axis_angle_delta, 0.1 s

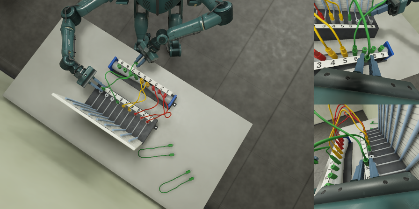R 631 -288 159, 49 74 -46, 83 -56 0, 15. L 486 -102 149, 46 -64 -62, -80 -59 1, 15. Base. Camera 850 22 1187, -13 -1 -99, -3 100 0

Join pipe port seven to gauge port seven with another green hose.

right position: 0.5 -0.3 -1.3; rotation: -0.41 0.19 -0.89 0.4; gripper: 0.0
left position: 0.0 -0.1 -0.5; rotation: 0.71 -0.70 -0.04 0.5; gripper: 0.0
